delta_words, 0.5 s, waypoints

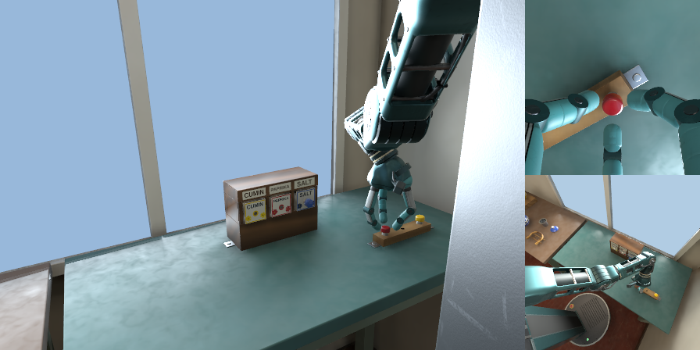R 283 377 792, 0 100 0, -81 0 59, 32, tips 0 -23 152, 21 12 152, -22 13 152. Base. Camera 430, -1 30 95, 100 4 0

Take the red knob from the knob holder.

R down 13 tipaway 0 close 17t500510500i493496500m508495500 B500500500
